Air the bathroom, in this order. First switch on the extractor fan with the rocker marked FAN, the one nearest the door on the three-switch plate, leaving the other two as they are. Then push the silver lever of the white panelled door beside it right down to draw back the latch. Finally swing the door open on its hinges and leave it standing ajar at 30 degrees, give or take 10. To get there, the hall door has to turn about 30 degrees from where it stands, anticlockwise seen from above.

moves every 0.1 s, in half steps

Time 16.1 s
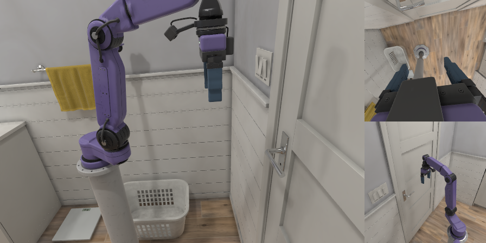C525 R515539371500600500498500400094e452501389

R500500500500500500460
R503498507499500497460
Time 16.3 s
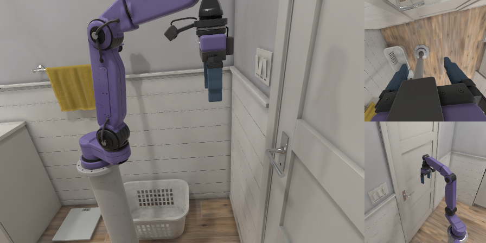C525 R515539371500600500498500400092e452501389

R507496519500500496460
R518490540500500488460
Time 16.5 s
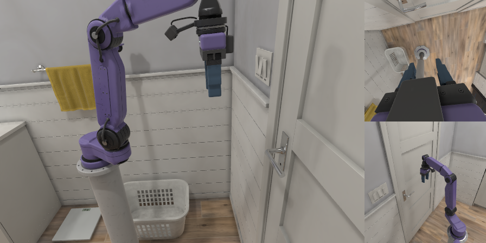C525 R516539374503600500498500400054e452501390

R527484562500500481460
R533480578501500477460
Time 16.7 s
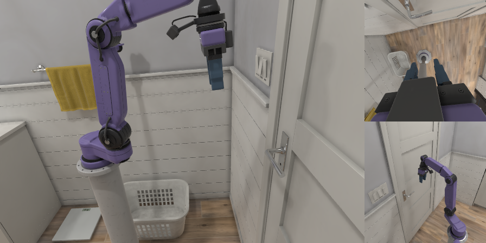C525 R518537380509600500498500400044e450501392

R537476587500500474460
R539474591498500473486
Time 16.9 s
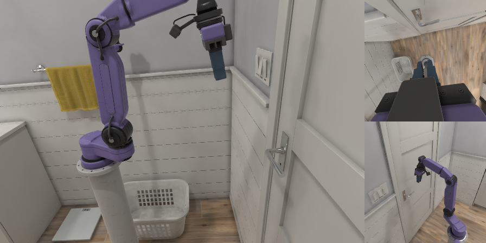C525 R523534392521598499498500400014e448500395

R539474591498500473500
R538476590501500472500
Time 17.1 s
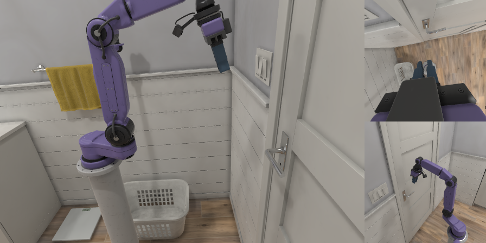C525 R528531402531595499498499400000e447500399

R538476590501500472500
R535476584502500475500
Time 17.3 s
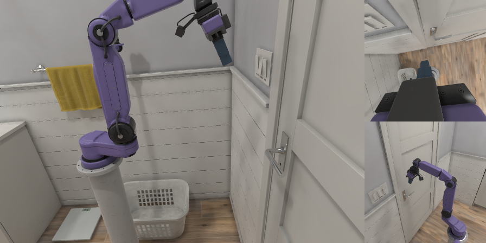C525 R531529409538592499498500400000e446500402

R530480569501500479500
R521486549500500486500
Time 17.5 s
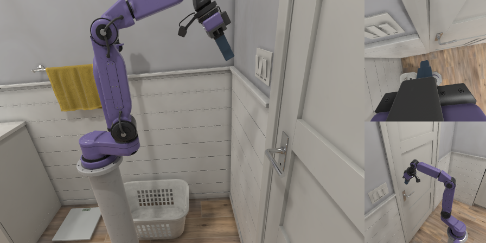C525 R535526419547588499498500400000e447500404

R514490530499500490500
R506494516
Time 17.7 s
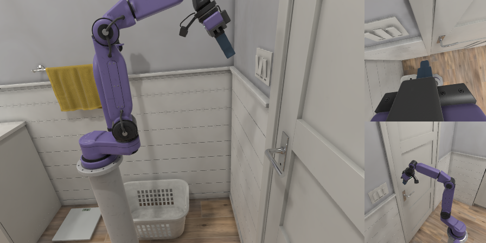C525 R536525421549587499498500400000e447500406

R503498507
hold
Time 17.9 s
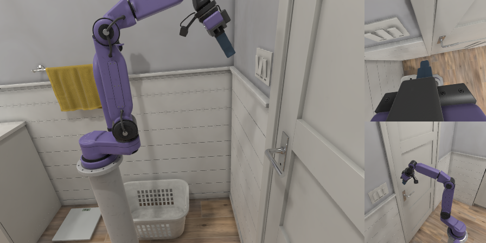C525 R536525422550587499498500400000e447500406

hold
hold
R506504506500500496500
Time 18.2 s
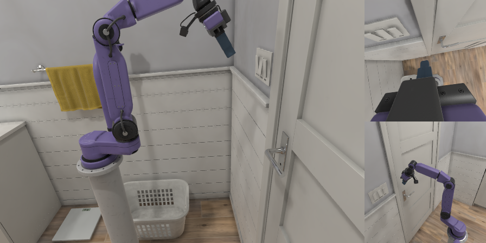C525 R537525422550587499498500400000e447500406

R515510517500500493500
R530518531500498488500
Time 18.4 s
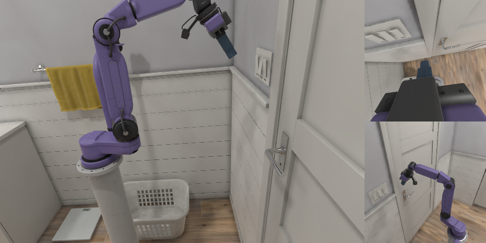C525 R539527424553585499498500400000e447500406

R543526544501498484500
R557534555499500478500
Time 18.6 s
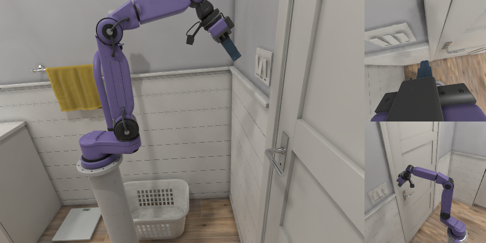C525 R544530430559581499499500400000e449500408

R568538564499500476500
R574538563500500474500
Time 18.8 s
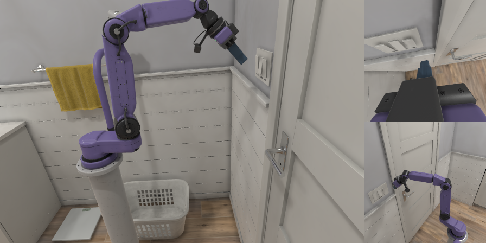C525 R552534437566575499499500400000e452500411

R574534559501500477500
R570526547500500481500
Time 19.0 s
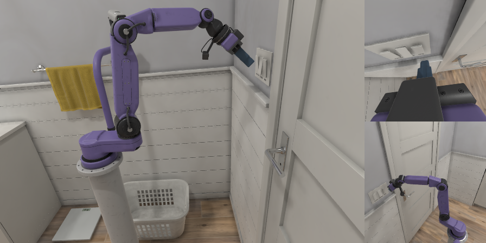C525 R560538443572570499499500400000e456501415

R561518531500500488500
R547510516
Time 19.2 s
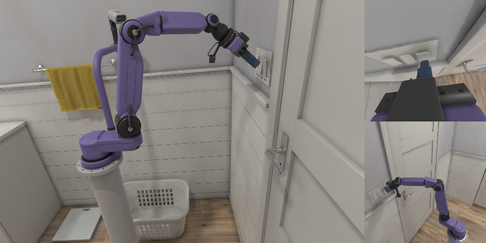C525 R565540445574568499498500400000e461502419

R533504507
R525500502
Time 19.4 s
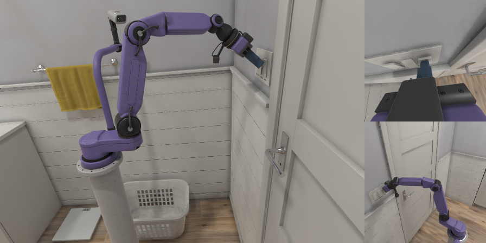C525 R570540446574567499498500400000e465503420

R520500498
R513500499
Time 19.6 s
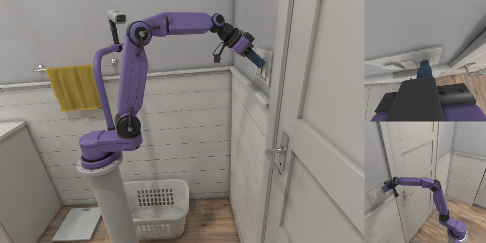C525 R570540446573568499498500400000e466503420

hold
hold
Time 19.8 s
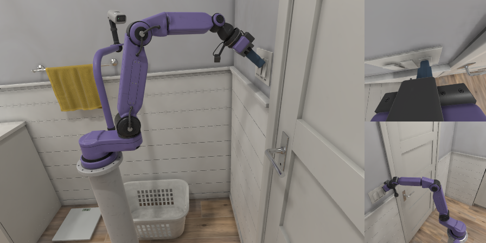C525 R570540446573568499498500400000e466503420

hold
R502500497
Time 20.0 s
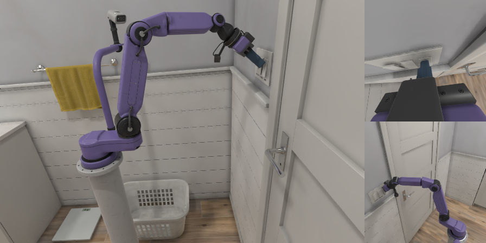C525 R570540446573568499498500400000e466503420

R491502492
R472508480507508500500
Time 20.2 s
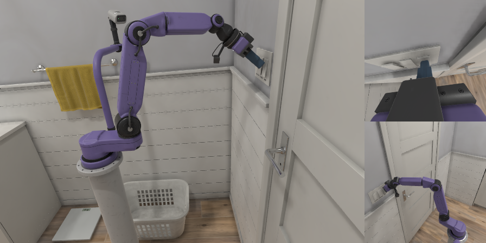C525 R569540446574567499498500400000e465503420

R457512470513516501540
R454518452518524505540e458490466
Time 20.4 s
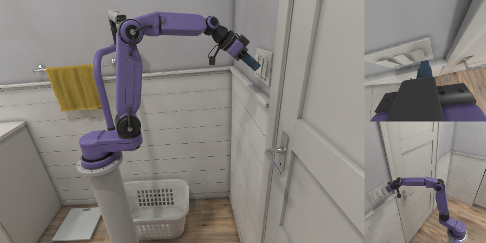C525 R565542442574568498493505400000e460502418

R456526439522528507540
R463530432523528505540
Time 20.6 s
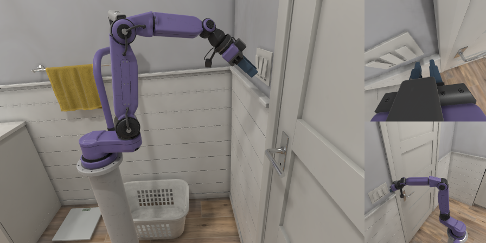C525 R559545434571570496479515403038e456501413

R469532429523528505522
R476534426522528507500
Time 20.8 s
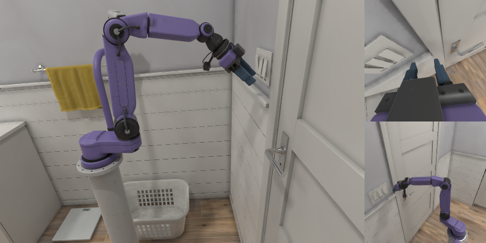C525 R556548428570571495471521407046e452500410

R479536428522528507500
R482536427525528506500
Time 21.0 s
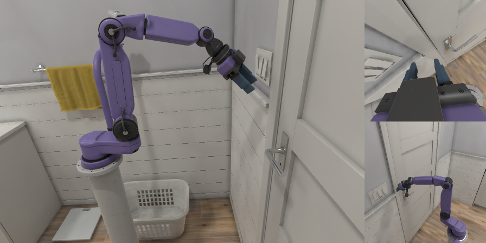C525 R554553418567574493459530414046e451500408

R487536428525528506500
R489540427522530507500
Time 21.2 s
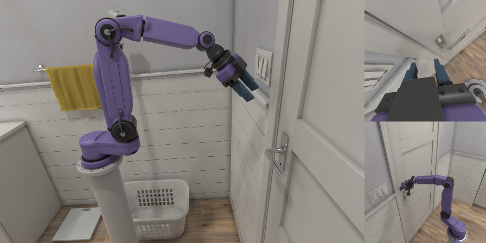C525 R552557410565576493449537422046e450500405

R491542428522528507500
R493542432523528505500
